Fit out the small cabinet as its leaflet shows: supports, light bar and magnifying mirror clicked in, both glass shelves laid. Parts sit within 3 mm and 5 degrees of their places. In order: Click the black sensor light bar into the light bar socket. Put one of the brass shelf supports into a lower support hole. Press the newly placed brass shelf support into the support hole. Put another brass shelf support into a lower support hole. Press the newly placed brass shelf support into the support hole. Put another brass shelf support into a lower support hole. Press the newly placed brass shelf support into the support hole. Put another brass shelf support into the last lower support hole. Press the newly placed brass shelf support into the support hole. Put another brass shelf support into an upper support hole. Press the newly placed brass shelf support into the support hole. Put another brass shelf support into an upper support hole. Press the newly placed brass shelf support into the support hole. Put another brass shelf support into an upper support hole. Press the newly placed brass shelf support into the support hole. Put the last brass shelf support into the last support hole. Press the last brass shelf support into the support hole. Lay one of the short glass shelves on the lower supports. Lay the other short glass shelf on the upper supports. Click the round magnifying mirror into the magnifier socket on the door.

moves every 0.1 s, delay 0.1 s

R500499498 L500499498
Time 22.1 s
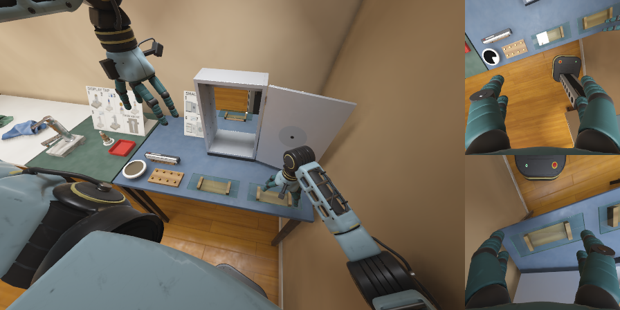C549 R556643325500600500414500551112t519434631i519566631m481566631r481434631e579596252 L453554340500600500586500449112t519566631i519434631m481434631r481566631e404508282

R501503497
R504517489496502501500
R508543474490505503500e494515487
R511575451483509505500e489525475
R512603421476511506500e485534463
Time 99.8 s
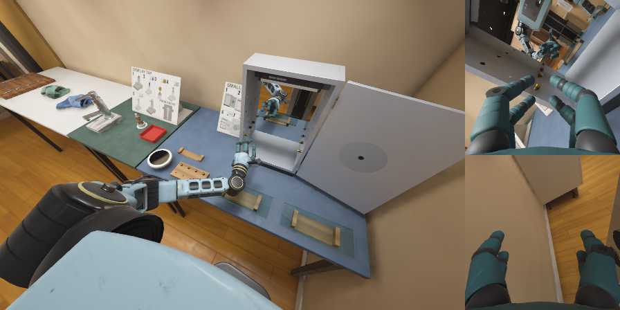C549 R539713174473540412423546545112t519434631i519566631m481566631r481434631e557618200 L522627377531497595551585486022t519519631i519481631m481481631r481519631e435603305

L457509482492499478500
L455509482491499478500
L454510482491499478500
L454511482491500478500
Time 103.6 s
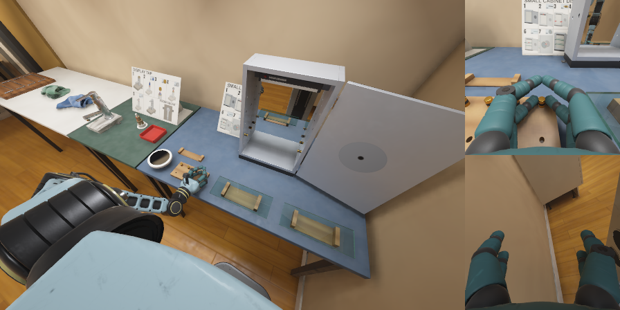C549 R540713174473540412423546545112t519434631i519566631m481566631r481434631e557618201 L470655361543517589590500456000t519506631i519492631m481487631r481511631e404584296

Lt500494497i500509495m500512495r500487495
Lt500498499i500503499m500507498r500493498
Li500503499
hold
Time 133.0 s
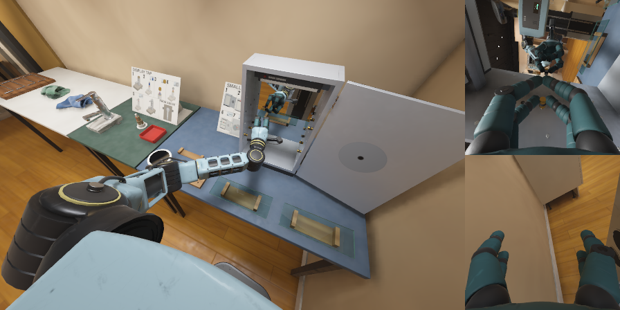C549 R539713174473540412423546544112t519434631i519566631m481566631r481434631e556618200 L542600396528495596511599502000t519506630i519493630m481489632r481513632e455595318

L493479519498499509500
L492488512499500505500
L494494506
hold
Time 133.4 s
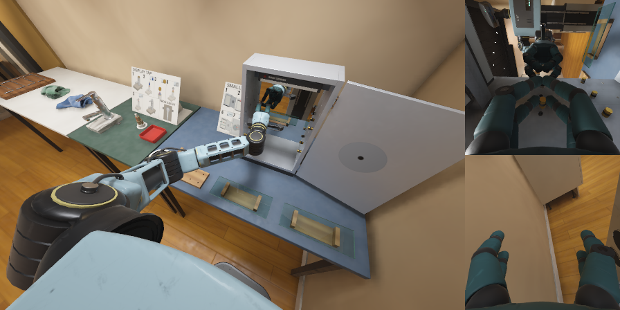C549 R539713174473540412423546545112t519434631i519566631m481566631r481434631e557618200 L541594402527500596501600500000t519506630i519493630m481489632r481513632e454591321

hold
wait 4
L499499498
hold
hold
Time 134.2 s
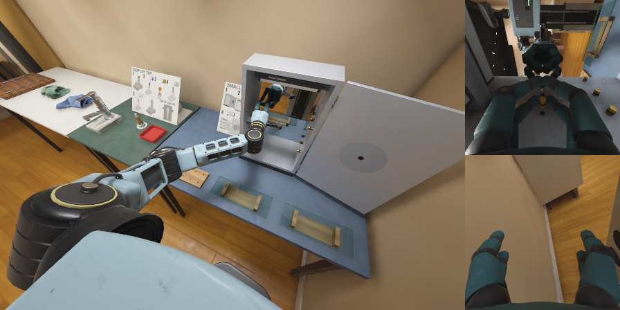C549 R539713174473540412423546545112t519434631i519566631m481566631r481434631e557618200 L540593403528500596500600500000t519506630i519493630m481489632r481513632e454591321

hold
L496500501
L493499502
L491499503
L491499503
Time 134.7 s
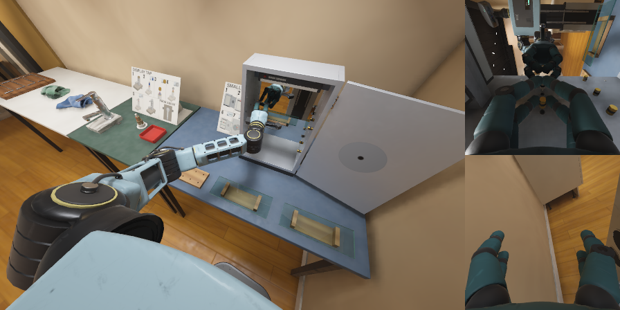C549 R539713174473540412423546545112t519434631i519566631m481566631r481434631e557618200 L539593403528500596500600500000t519506630i519493630m481489632r481513632e452591321

L491499503
L493499502
L495499501
hold
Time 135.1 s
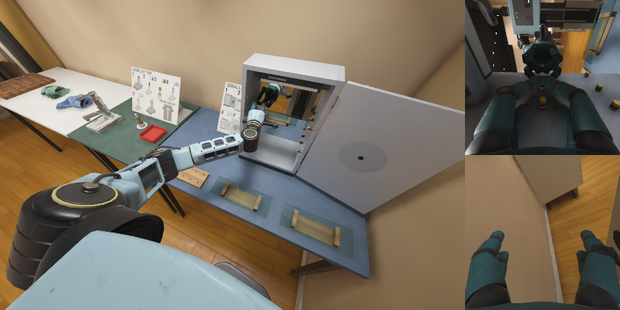C549 R539713174473540412423546545112t519434631i519566631m481566631r481434631e557618200 L536594404528500596500600500000t519506630i519493630m481489632r481513632e451591321

hold
hold
L497499500i500503499
L496499501t500502500i500499500m500503498r500497498
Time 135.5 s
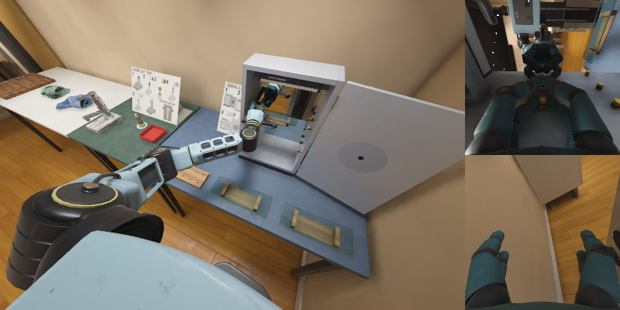C549 R539713174473540412423546545112t519434631i519566631m481566631r481434631e557618200 L536593405528500596500600500000t519506630i519493630m481489632r481513632e450591321

Lt500508501i500493501m500497499r500502499
L499499499t500512501i500489501m500493500r500506500
L505499496i500489501m500493500r500506500
L512497493t500506500r500505500e509498502
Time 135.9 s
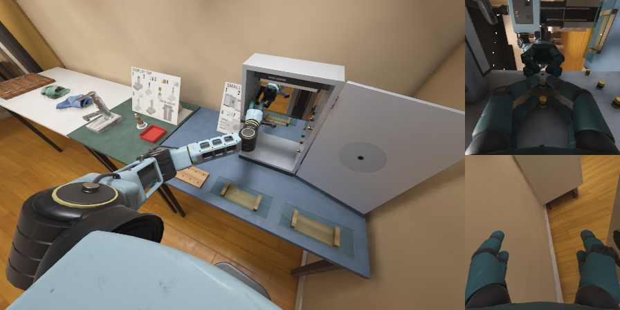C549 R539713174473540412423546545112t519434631i519566631m481566631r481434631e557618200 L535594405528500596500600500016t519517631i519484631m481483631r481517631e450591321

L513491492
L508485494
L500485498
L493489501
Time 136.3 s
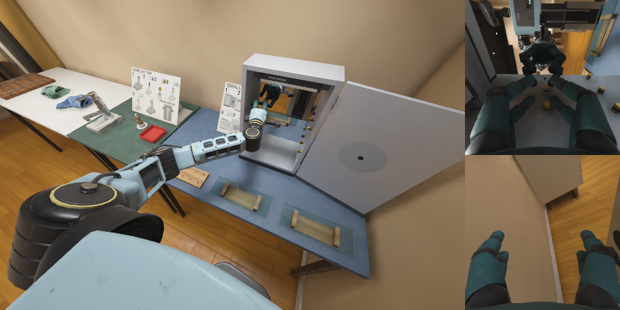C549 R539713174473540412423546544112t519434631i519566631m481566631r481434631e556618200 L538590403528500596500600500022t519519631i519481631m481481631r481519631e452590322

L489494504
L487498505
L485499506
L482499507r500499500
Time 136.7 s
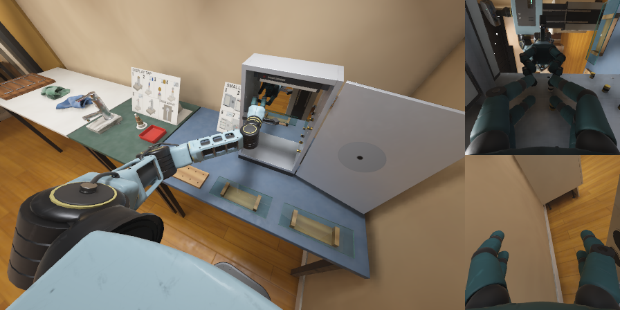C549 R539714175473540412423546545112t519434631i519566631m481566631r481434631e555618201 L536589404529500596501600500022t519519631i519481631m481481631r481520631e448589323

L482499508
hold
hold
Lr500498500
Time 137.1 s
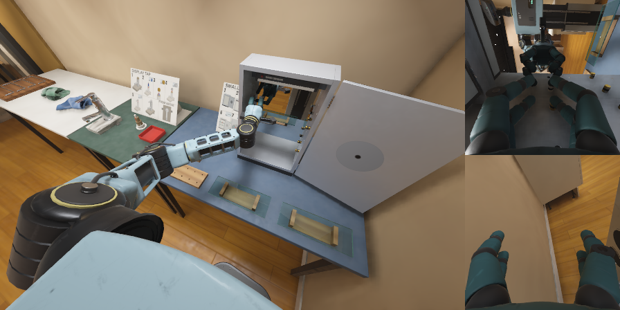C549 R538714175473540412423546545112t519434631i519566631m481566631r481434631e554618201 L534589405529500596501600499022t519519631i519481631m481481631r481520631e445589323

hold
hold
L500503497501498501500
L513508485502498499500
L514520473504499494500r500497500
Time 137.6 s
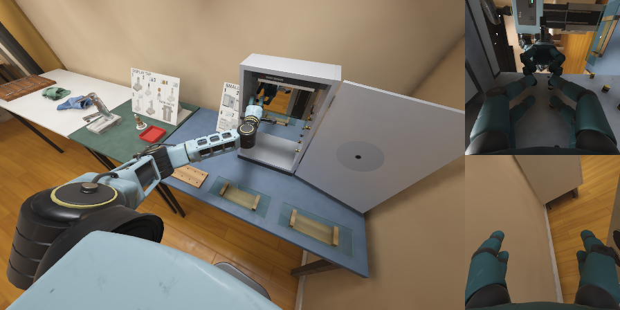C549 R538714175473540412423546545112t519434631i519566631m481566631r481434631e555618201 L536590403528499596502600500022t519519631i519481631m481481631r481518631e448590322

L508531462505500488500
L499539457506501483500r500501500
L489543457506502480500e487523477
L478543460505502478500e481519478
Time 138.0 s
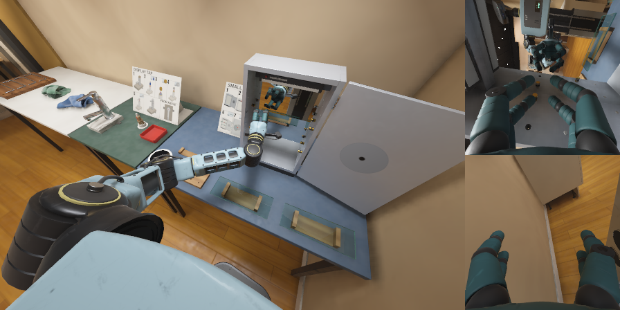C549 R539714174473540412423546545112t519434631i519566631m481566631r481434631e556618200 L537601390528490595519598505022t519519631i519481631m481481631r481518631e449598315

L468541465504502476500
L459537471502502475500
L453533476500502475500
L447528482498502476500
